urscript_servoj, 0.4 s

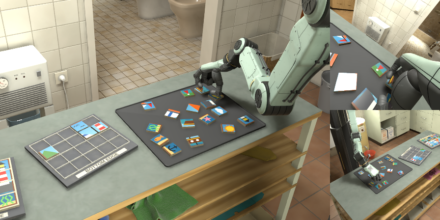R joints 54 22 74 28 -70 -39, 521 -419 42, 4 12 -99, 96 -29 0, 30, tips 22 22 129, 22 90 131, 8 52 89, -14 48 80. Torso joints 742. Base. Camera -22 860 891, 41 -71 -57, -85 -52 4
servoj([0.9450, 0.3792, 1.2852, 0.4933, -1.2207, -0.6794])
rq_move(189)
set_thumb([0.022, 0.022, 0.129])
set_index([0.022, 0.090, 0.131])
set_middle([0.008, 0.052, 0.089])
set_ring([-0.014, 0.048, 0.080])
set_torso([0.742])
set_base([0.000, 0.000, 0.0000])

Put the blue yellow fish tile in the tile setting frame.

servoj([1.0248, 0.4355, 1.1313, 0.5392, -1.1703, -0.7998])
set_thumb([0.022, 0.023, 0.129])
set_index([0.022, 0.090, 0.130])
set_ring([-0.014, 0.049, 0.079])
set_base([0.000, 0.000, -0.0001])
